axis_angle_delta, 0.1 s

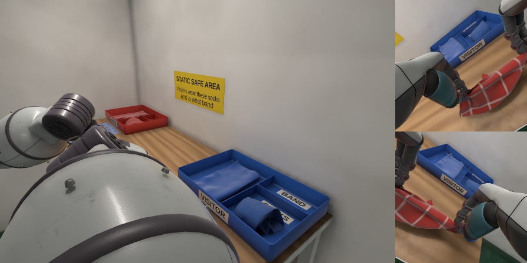R 430 -92 107, 0 0 -100, 100 9 0, 0, tips 21 49 153, 32 64 154, 6 61 154. L 428 99 108, -1 0 -100, -100 8 1, 0, tips 21 -48 154, 30 -65 155, 5 -59 154. Base. Camera 283 -411 477, 54 76 -36, 82 -58 1

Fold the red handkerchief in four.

right position: 0.0 -0.1 0.0; thumb: 0.3 3.0 -1.3; index: -0.3 -1.6 -0.8; middle: 0.1 -1.0 -0.5
left position: 0.0 0.0 0.0; thumb: 0.5 -3.3 -1.4; index: -0.2 2.4 -1.1; middle: 0.1 0.8 -0.5
base: 0.0 0.0 0.0
